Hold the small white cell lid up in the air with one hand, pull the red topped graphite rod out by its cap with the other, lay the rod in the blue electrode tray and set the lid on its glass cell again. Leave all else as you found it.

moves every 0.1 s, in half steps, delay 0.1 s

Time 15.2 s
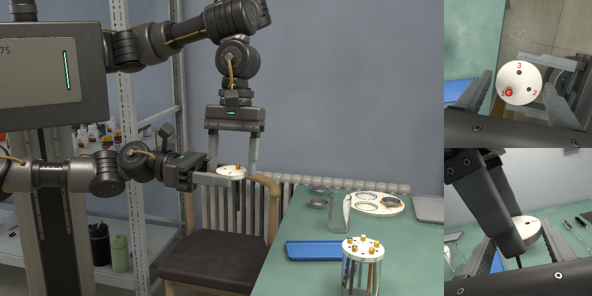C517 R509575440593503464465497407059e382573448 L507573441493598480406500535069e519495515

L498482498485502504500
L502472496477506510500
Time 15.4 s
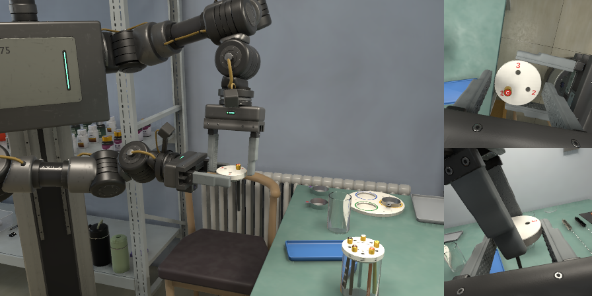C517 R509575440593503464465497407059e382573448 L507572441492597477407500536069e520495517

L506472497470510513500
L510476497468514515500
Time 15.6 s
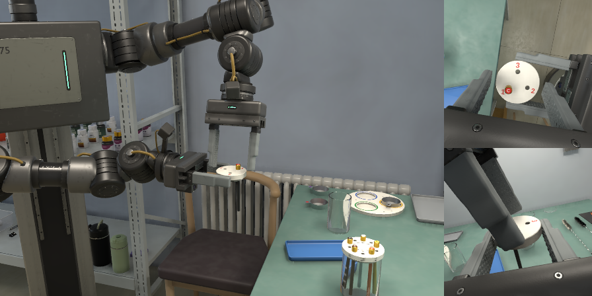C517 R509575440593503464465497407059e382573448 L507570441488595471407500537069e521496520

L510486497470516513500
L508492497477514510500
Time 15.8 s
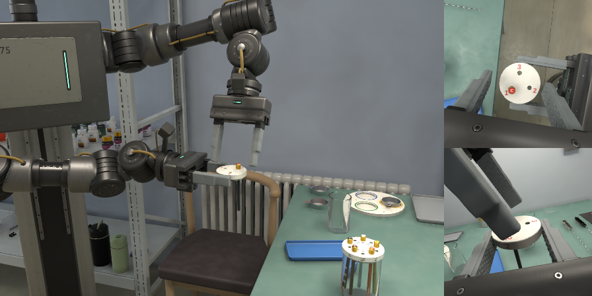C517 R509574440593503464465497407059e382573448 L509567440481590460410500543069e525500530

hold
hold
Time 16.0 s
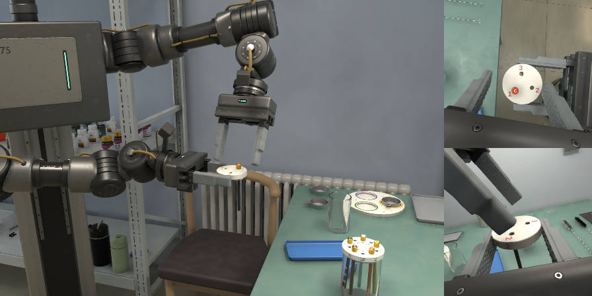C517 R509575440593503464465497407059e382573448 L509567440478587456411501546069e526501532

hold
L498498500
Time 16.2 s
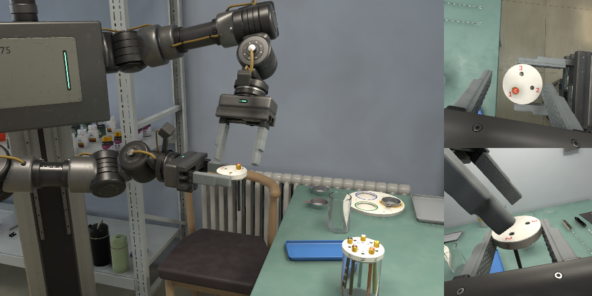C517 R509575440593503464464497407059e382573448 L509567440478587456411501546069e527501533

hold
hold
L498500500491504507460
